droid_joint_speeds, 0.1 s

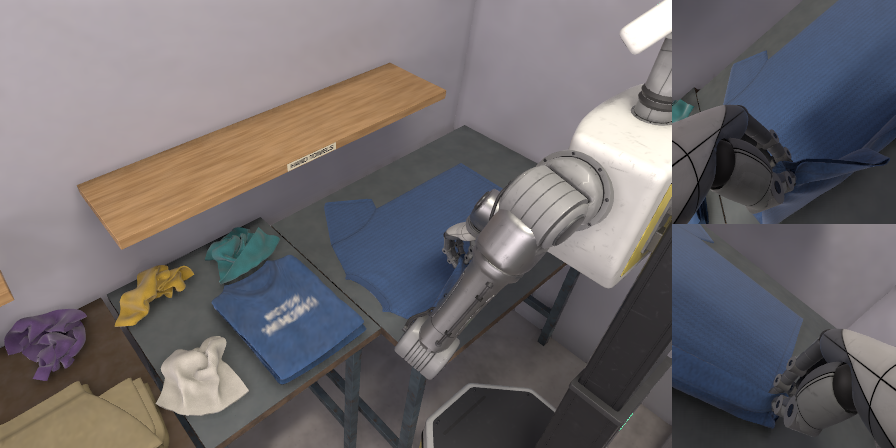R joints -36 43 -11 115 7 -27 32, 329 -455 61, 13 0 -99, 99 0 13, 0, tips 19 52 131, 26 63 137, 6 59 135, -11 53 131. L joints 11 23 -73 136 -6 -109 71, 302 38 163, -24 0 -97, -97 9 24, 0, tips 19 -53 130, 24 -67 136, 6 -63 134, -12 -59 131. Torso joints 896. Base. Camera -201 887 1139, 57 -47 -67, -63 -77 0

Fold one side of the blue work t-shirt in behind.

[0.12, 0.02, -0.03, -0.06, 0.04, -0.04, 0.01, 1.00, 0.000, 0.000, 0.000, 0.000, 0.000, 0.000, 0.000, 0.000, 0.000, 0.000, 0.000, 0.000, 0.19, -0.05, 0.43, -0.19, 0.49, 0.03, -0.15, 1.00, 0.000, 0.000, 0.000, 0.000, 0.000, 0.000, 0.000, 0.000, 0.000, 0.000, 0.000, 0.000, -0.002, 0.000, 0.000, 0.00]
